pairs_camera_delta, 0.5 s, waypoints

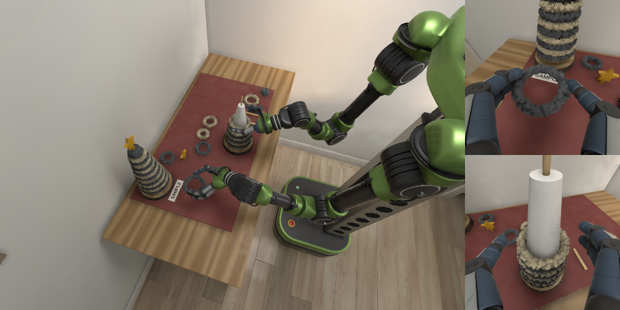R 42 -151 957, -73 -24 63, 55 -76 35, 109, tips 0 -63 145, 12 62 147, -12 63 146. L -147 111 891, -91 22 35, 3 -81 59, 73, tips 0 46 145, 12 -38 147, -12 -51 147. Base. Camera 1771, 3 -50 -86

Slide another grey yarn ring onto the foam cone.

R: position x=-15 y=-109 z=-78 rotation rx=-3.5 ry=+8.1 rz=+6.8 grip=-8 thumb thumb_x=+0 thumb_y=+5 thumb_z=+1 index index_x=+0 index_y=-2 index_z=+0 middle middle_x=+0 middle_y=-6 middle_z=+1 | L: position x=+62 y=-126 z=-58 rotation rx=+0.3 ry=+0.1 rz=-0.5 grip=-15 thumb thumb_x=+0 thumb_y=-7 thumb_z=+0 index index_x=+0 index_y=+0 index_z=+0 middle middle_x=+0 middle_y=+13 middle_z=+0 | base forward=+0 left=-1 turn_left=+0.0
